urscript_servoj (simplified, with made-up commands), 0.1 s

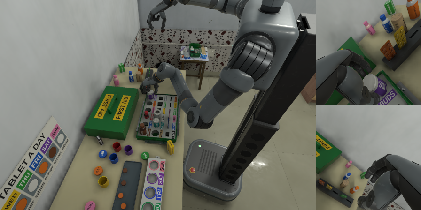R joints 39 70 -27 126 63 -77 39, 561 -201 401, 0 0 -100, 95 30 0, 44, tips 17 17 123, 26 76 124, 6 77 124, -13 40 66. L joints 17 13 -51 91 -13 -75 65, 529 13 82, 0 3 -100, -99 -10 0, 51, tips 17 -13 124, 27 -80 124, 6 -81 125, -13 -41 63. Torso joints 788. Base. Camera 147 749 833, 28 -63 -73, -92 -39 -2
right: servoj([0.6740, 1.2208, -0.4632, 2.2052, 1.0961, -1.3463, 0.6864])
right: rq_move(139)
right: set_thumb([0.017, 0.017, 0.123])
right: set_index([0.026, 0.076, 0.124])
right: set_middle([0.006, 0.077, 0.124])
right: set_ring([-0.013, 0.040, 0.066])
left: servoj([0.2959, 0.2191, -0.8966, 1.5951, -0.2294, -1.3132, 1.1269])
left: rq_move(120)
left: set_thumb([0.017, -0.013, 0.124])
left: set_index([0.027, -0.080, 0.124])
left: set_middle([0.006, -0.081, 0.125])
left: set_ring([-0.013, -0.041, 0.063])
set_torso([0.788])
set_base([0.000, 0.000, 0.0000])

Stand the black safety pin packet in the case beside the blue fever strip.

right: servoj([0.6720, 1.2209, -0.4638, 2.2060, 1.0942, -1.3447, 0.6868])
right: rq_move(141)
left: servoj([0.3032, 0.2237, -0.8905, 1.6287, -0.2188, -1.3483, 1.1175])
left: rq_move(122)
left: set_thumb([0.017, -0.015, 0.124])
left: set_middle([0.006, -0.080, 0.125])
left: set_ring([-0.013, -0.040, 0.066])
set_torso([0.789])
set_base([0.000, 0.000, 0.0003])
